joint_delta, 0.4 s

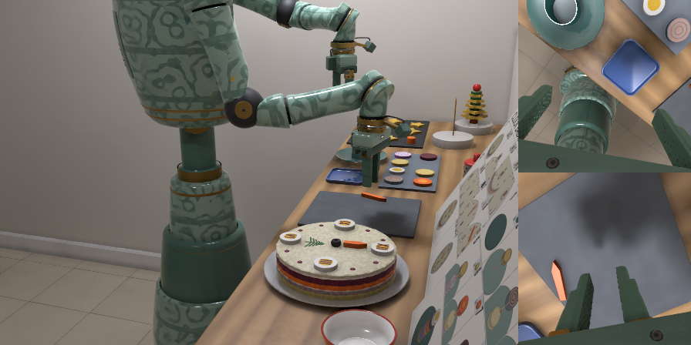R joints 10 7 8 91 51 -127 79, 390 -332 939, 0 -1 -100, -68 -73 1, 26. L joints 66 9 -83 86 101 -110 111, 412 -11 1072, 0 0 -100, 0 -100 0, 110. Torso joints 537. Base. Camera -25 -1534 1391, 12 94 -32, 99 -14 -3

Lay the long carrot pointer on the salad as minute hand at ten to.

R548447427390395611565500 B500500500
